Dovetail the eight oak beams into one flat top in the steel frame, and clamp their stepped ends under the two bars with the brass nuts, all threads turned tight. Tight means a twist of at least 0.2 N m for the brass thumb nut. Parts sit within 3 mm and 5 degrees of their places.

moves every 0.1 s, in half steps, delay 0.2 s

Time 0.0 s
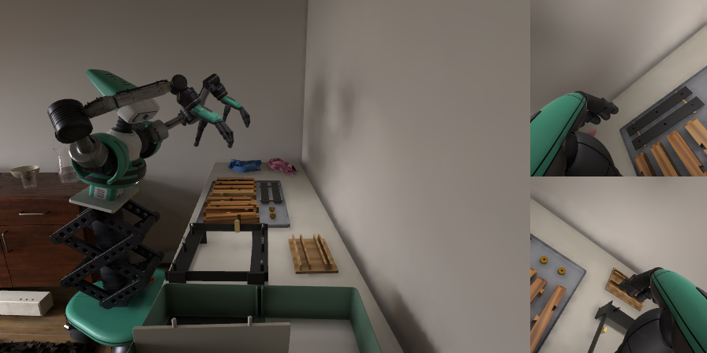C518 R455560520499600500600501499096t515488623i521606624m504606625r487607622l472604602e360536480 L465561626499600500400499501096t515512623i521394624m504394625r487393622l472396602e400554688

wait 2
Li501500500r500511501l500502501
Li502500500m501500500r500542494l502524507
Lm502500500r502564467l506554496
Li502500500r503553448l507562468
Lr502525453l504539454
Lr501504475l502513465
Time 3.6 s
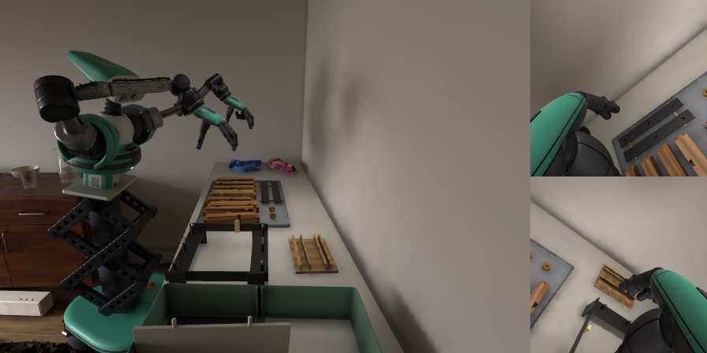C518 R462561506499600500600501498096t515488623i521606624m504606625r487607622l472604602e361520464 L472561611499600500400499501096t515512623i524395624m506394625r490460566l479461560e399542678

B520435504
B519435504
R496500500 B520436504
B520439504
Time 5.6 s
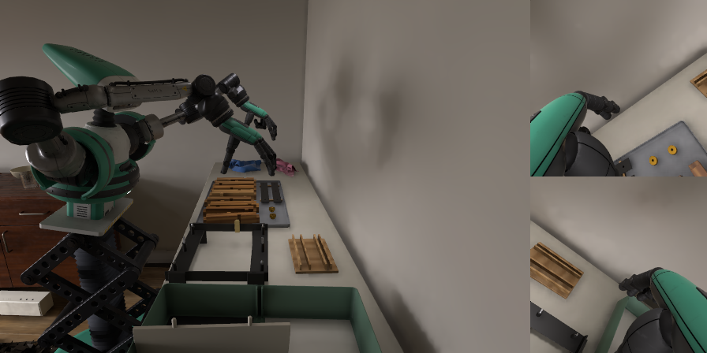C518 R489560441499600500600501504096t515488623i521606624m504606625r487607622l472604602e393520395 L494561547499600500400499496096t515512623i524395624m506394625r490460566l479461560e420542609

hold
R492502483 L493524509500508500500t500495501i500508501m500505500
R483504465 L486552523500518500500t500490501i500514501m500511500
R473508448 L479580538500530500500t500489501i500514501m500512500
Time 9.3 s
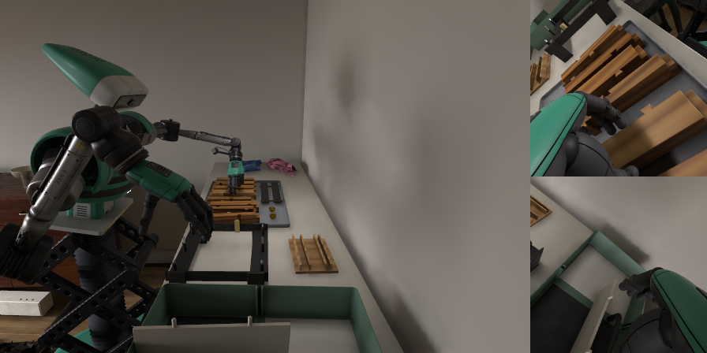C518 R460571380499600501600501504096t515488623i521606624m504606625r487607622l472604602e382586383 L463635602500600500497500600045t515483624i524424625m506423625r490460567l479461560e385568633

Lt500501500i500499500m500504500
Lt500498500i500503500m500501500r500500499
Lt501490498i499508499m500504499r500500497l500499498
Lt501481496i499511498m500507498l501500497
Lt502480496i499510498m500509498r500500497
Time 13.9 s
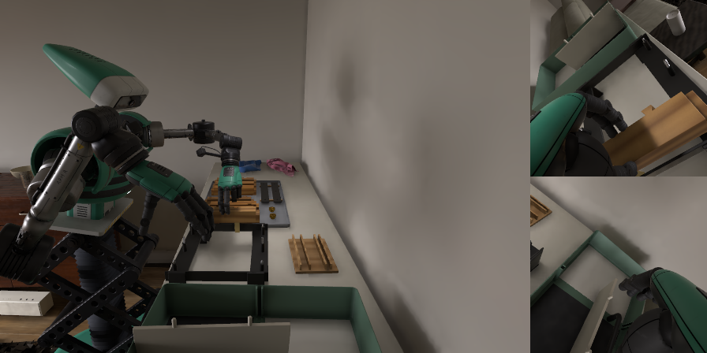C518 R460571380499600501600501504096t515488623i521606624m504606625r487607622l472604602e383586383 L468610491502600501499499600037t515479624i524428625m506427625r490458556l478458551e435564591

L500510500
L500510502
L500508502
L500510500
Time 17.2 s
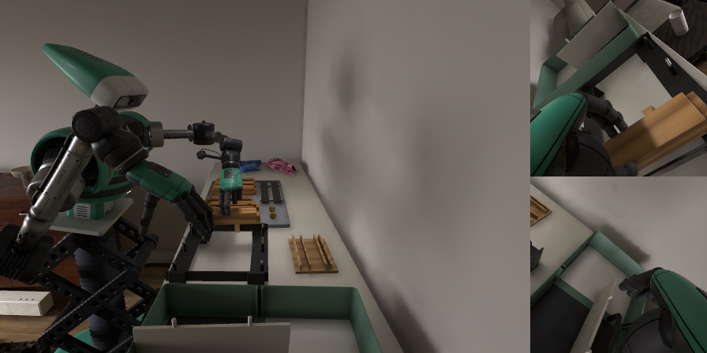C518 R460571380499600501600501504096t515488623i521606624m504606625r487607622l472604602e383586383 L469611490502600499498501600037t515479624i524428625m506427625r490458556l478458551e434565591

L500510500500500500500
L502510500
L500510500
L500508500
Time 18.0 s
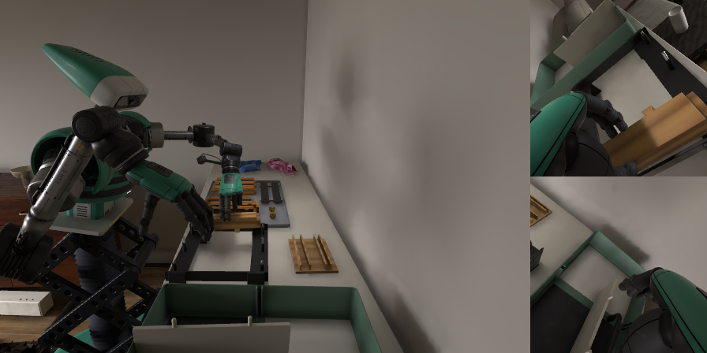C518 R460571380499600501600501504096t515488623i521606624m504606625r487607622l472604602e383586383 L469616491502600499498502600037t516479624i524428625m506428625r490458556l478458551e434567591

L500510500498500502500e500500500
L500512500498500502500
L502516500
L500498500500500500500
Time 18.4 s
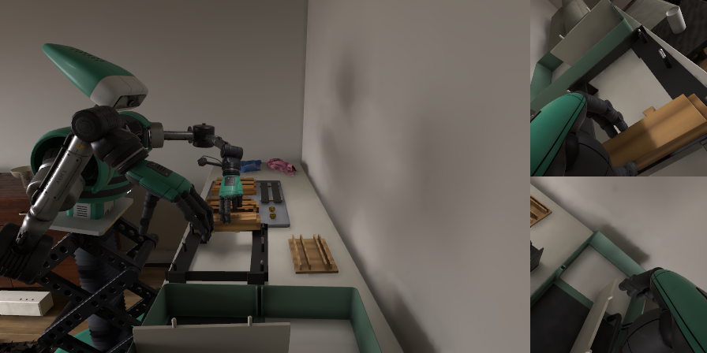C518 R460571380499600501600501504096t515488623i521606624m504606625r487607622l472604602e383586383 L469618491501600498499502600037t515480624i524428625m506428625r490458556l478458551e434567591

L500496500
hold
hold
hold
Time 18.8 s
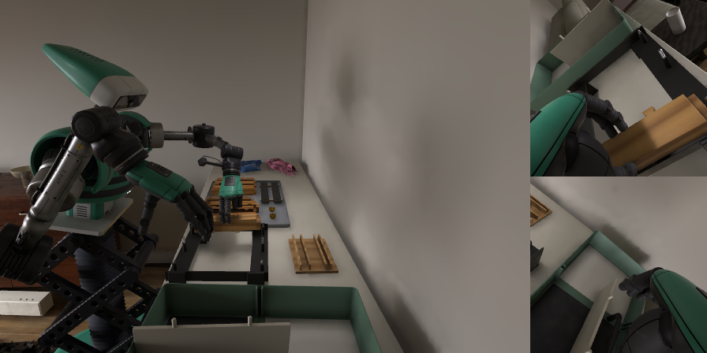C518 R460571380499600501600501504096t515488623i521606624m504606625r487607622l472604602e383586383 L469618491501600498499502600037t515480624i524428625m506428625r490458556l478458551e434568591

hold
L500484500
L500470500
L498464500
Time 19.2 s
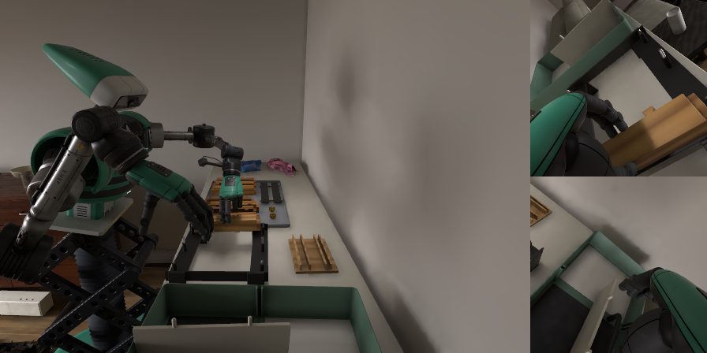C518 R460571380499600501600501504096t515488623i521606624m504606625r487607622l472604602e383586383 L469618491501600498499502600037t515480624i524428625m506428625r490458556l478458551e434568591

L498468500
L498478500
hold
hold
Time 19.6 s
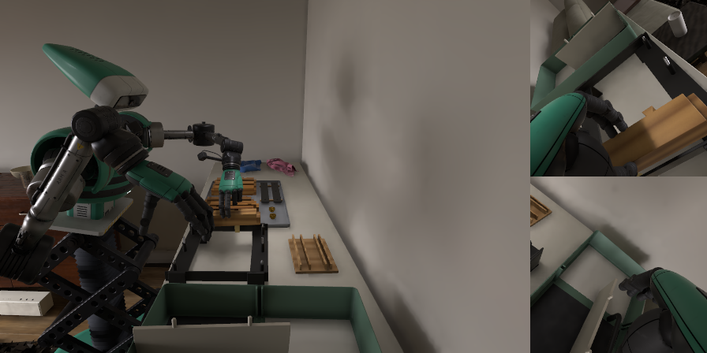C518 R460571380499600501600501504096t515488623i521606624m504606625r487607622l472604602e383586383 L469612491501600498499502600037t515480624i524428625m506428625r490458556l478458551e434565591

hold
L500498500
L500498500496498500500
L498500498
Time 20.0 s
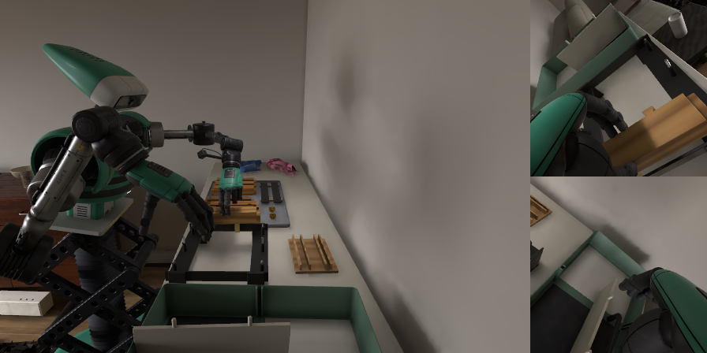C518 R460571380499600501600501504096t515488623i521606624m504606625r487607622l472604602e383586383 L469611491501600498499502600037t515480624i524428625m506428625r490458556l478458551e434565591

L498506500496498500500
L498510500
L500510500
L500508500
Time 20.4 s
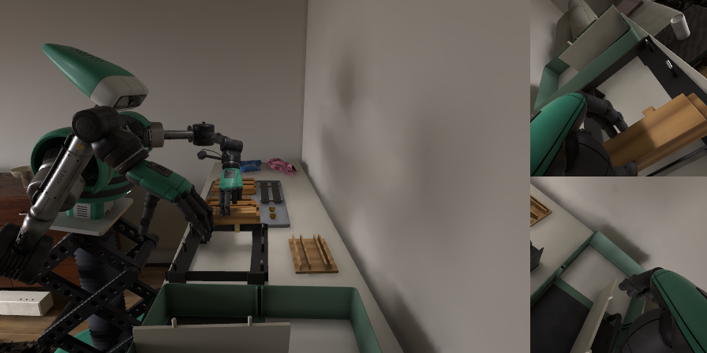C518 R460571380499600501600501504096t515488623i521606624m504606625r487607622l472604602e383586383 L469612490500600495498505600037t515480624i524428625m506428625r490458556l478458551e434567592

L500508500
L500510502
L500510502
L500510502
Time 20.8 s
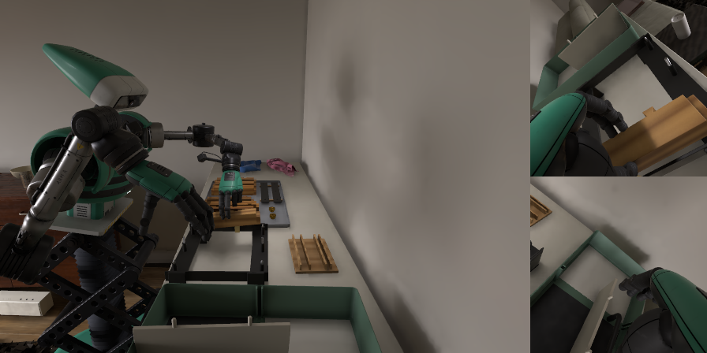C518 R460571380499600501600501504096t515488623i521606624m504606625r487607622l472604602e383586383 L469614490501600495498505600037t516480624i524428625m506428625r490458556l478458551e434568592

L500510500500502502500
L500510500
L500508500500500502500
L500510502e500498500
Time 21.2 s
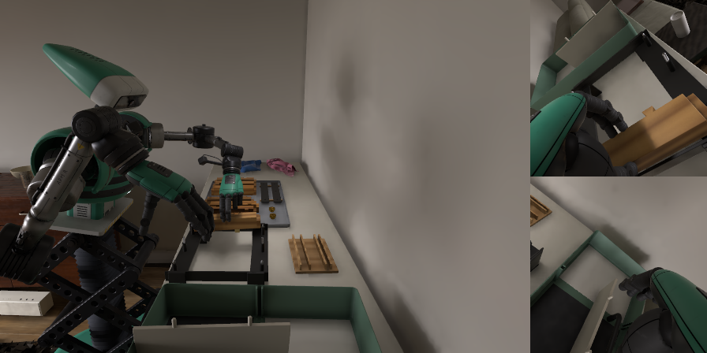C518 R460571380499600501600501504096t515488623i521606624m504606625r487607622l472604602e383586383 L469617491500600496498504600037t515480624i524428625m506428625r490458556l478458551e434569592

L500512502500500502500
L502514500500500502500
L502518500500500504500
L500498500500500500500
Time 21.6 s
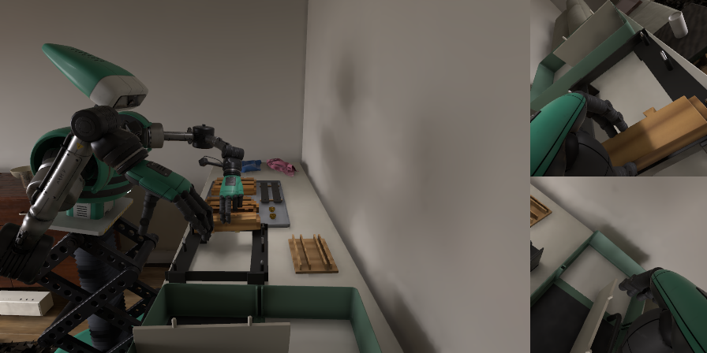C518 R460571380499600501600501504096t515488623i521606624m504606625r487607622l472604602e383586383 L469618491499600496498504600037t515480624i524428625m506428625r490458556l478458551e434569592

hold
hold
hold
hold
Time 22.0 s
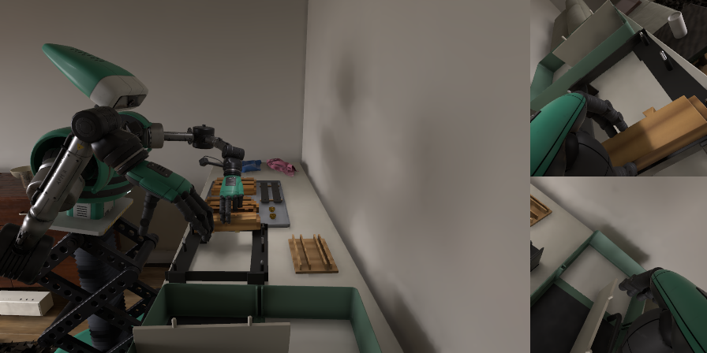C518 R460571380499600501600501504096t515488623i521606624m504606625r487607622l472604602e383586383 L469618491499600496498504600037t515480624i524428625m506428625r490458556l478458551e434569592

hold
L500488500
L500476500
L500470500
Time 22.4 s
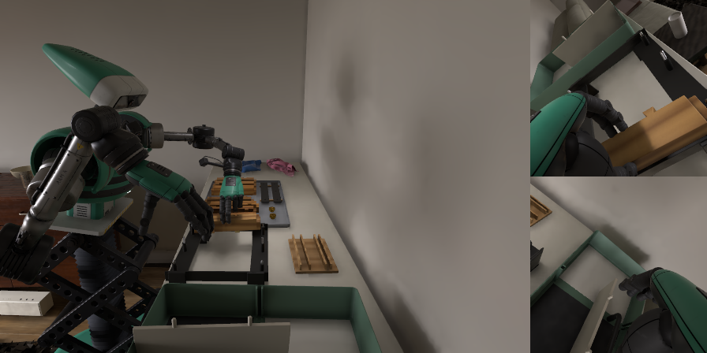C518 R460571380499600501600501504096t515488623i521606624m504606625r487607622l472604602e383586383 L469618491499600496498504600037t515480624i524428625m506428625r490458556l478458551e434569592

L498472500
L498472500
L500472500
L500482500
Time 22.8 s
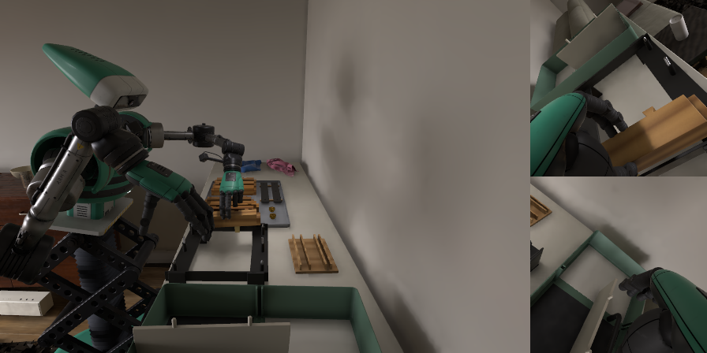C518 R460571380499600501600501504096t515488623i521606624m504606625r487607622l472604602e383586383 L469613491499600496498504600037t515480624i524428625m506428625r490458556l478458551e434567592

hold
hold
hold
L500502500498500502500
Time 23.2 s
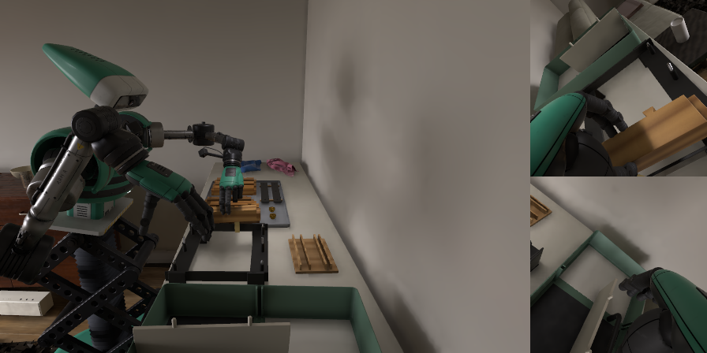C518 R460571380499600501600501504096t515488623i521606624m504606625r487607622l472604602e383586383 L469610491499600496498504600037t515480624i524428625m506428625r490458556l478458551e434566592

L500508498496498504500
L500510498
L500510500
L500508500
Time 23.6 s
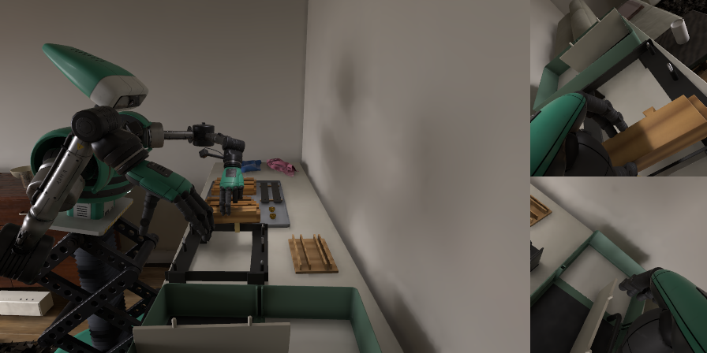C518 R460571380499600501600501504096t515488623i521606624m504606625r487607622l472604602e383586383 L469611490497600494498506600037t515480624i524428625m506428625r490458556l478458551e434567592

L498510500t503479496r500499500
L498510500
L500508502
L502508502
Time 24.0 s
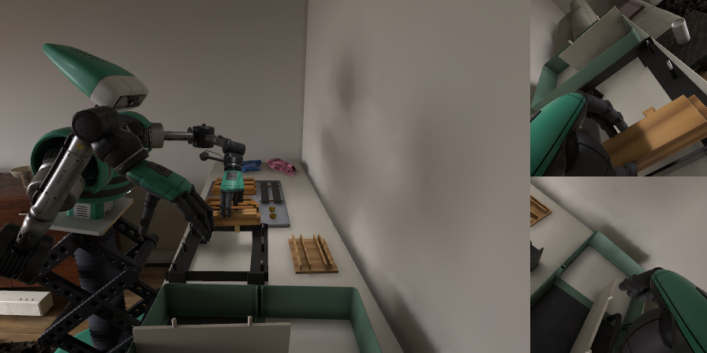C518 R460571380499600501600501504096t515488623i521606624m504606625r487607622l472604602e383586383 L469613490497600494497506600037t515480624i524428625m506428625r490457556l478458551e434568592

L500508502e500498500
L498508500500500502500e500498500
L500508500e500502498
L500512502e500506498
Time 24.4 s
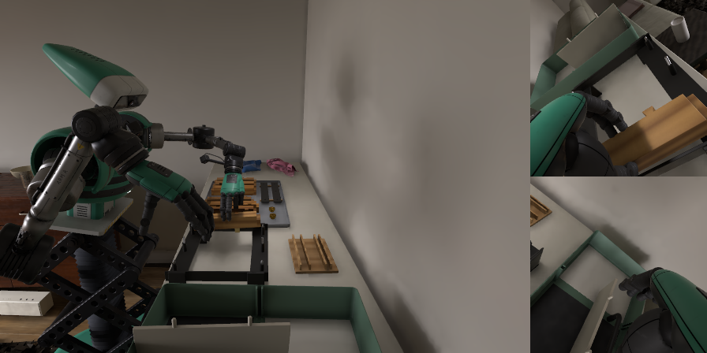C518 R460571380499600501600501504096t515488623i521606624m504606625r487607622l472604602e383586383 L469616491497600494497506600037t516480624i524428625m506428625r490457556l478458551e434569592

L500510502500502502500e500506500
L500512502e500508498
L502516500500500502500e500508498
R502500500 L502498500500500500500
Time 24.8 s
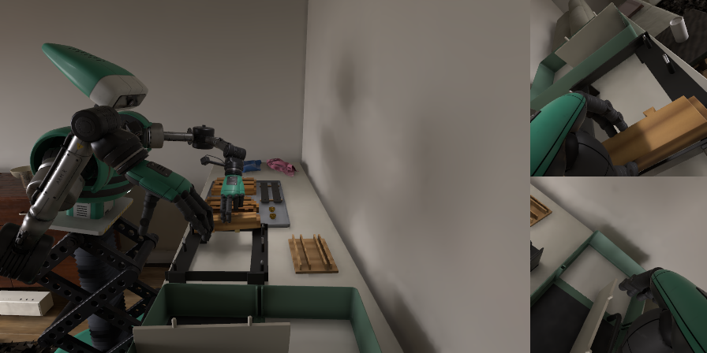C518 R460571380499600501600501504096t515488623i521606624m504606625r487607622l472604602e382586383 L469617491496600494498506600037t516480624i524428625m506428625r490457556l478458551e434569592

hold
hold
Lt501479495m499508498
hold
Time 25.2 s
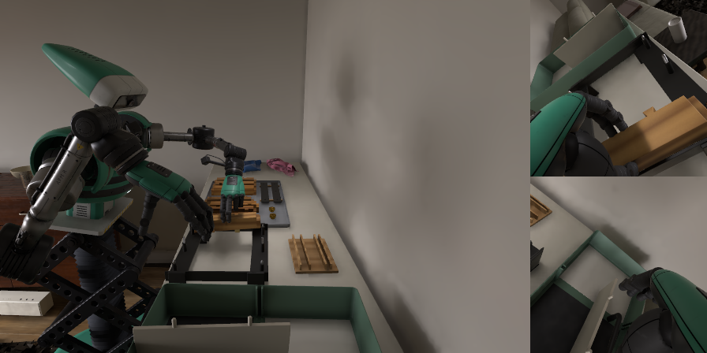C518 R460571380499600501600501504096t515488623i521606624m504606625r487607622l472604602e382586383 L469617491495600494498506600037t516480624i524428625m506428625r490457556l478458551e434570591

hold
L500486500
L500474500
L498464500
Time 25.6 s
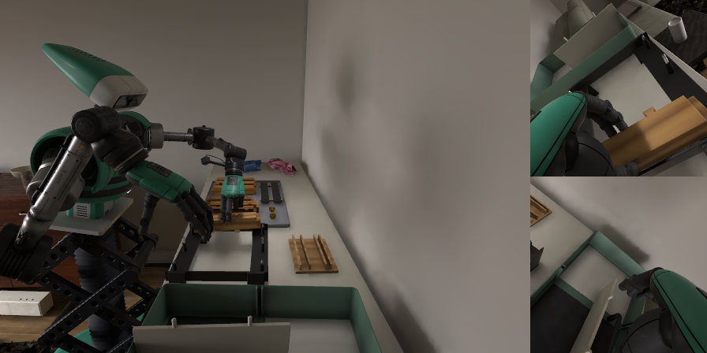C518 R460571380499600501600501504096t515488623i521606624m504606625r487607622l472604602e382586383 L469617491495600494498506600037t516480624i524428625m506428625r490457556l478458551e434570591

L498464500
L498476500
hold
hold
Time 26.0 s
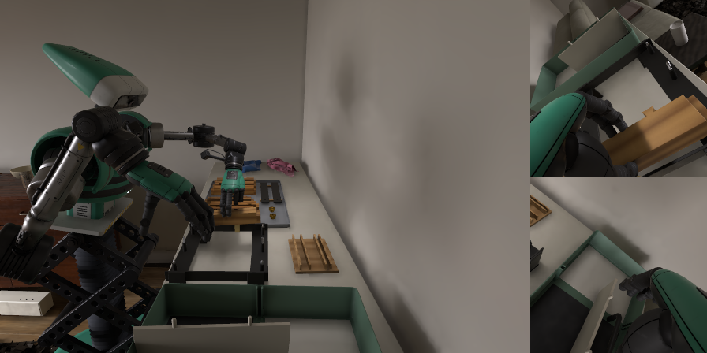C518 R460571380499600501600501504096t515488623i521606624m504606625r487607622l472604602e383586383 L469612491495600494498506600037t516480624i524428625m506428625r490457556l478458551e434567592

hold
L500500500t500479495
L500504498498502502500
L500508498
L500510500498502502500
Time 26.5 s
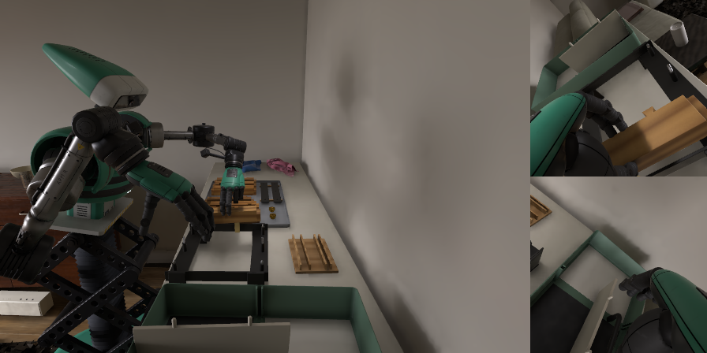C518 R460571380499600501600501504096t515488623i521606624m504606625r487607622l472604602e382586383 L469611491495600494498506600037t516480624i524428625m506428625r490457556l478458551e434567592

L500510500
L500508500
L500510500
L502514502
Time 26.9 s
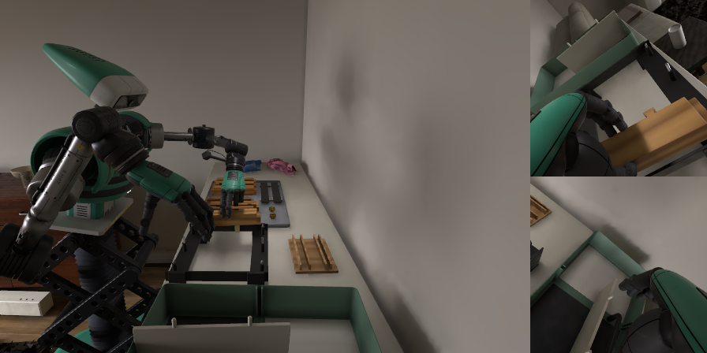C518 R460571380499600501600501504096t515488623i521606624m504606625r487607622l472604602e382586383 L469613490493600493499507600037t514480624i524428625m506427625r490457556l478458551e434569591

L502516502
L504518502
L504520504
L504520504
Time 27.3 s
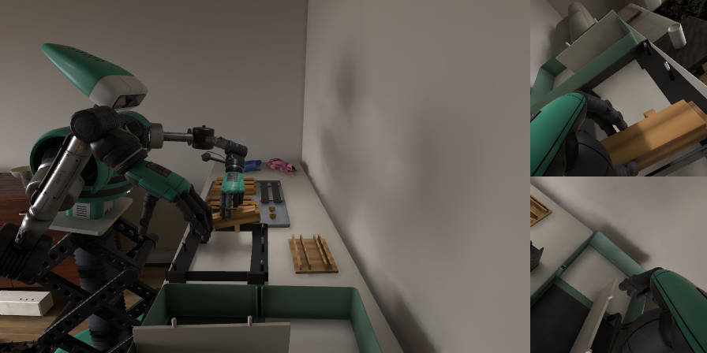C518 R459571380499600501600501504096t515488623i521606624m504606625r487607622l472604602e382586383 L469615490494600493499507600037t517479624i524427626m506428625r490457556l478458551e434570591

L502498502
L502496504t497481496
hold
hold
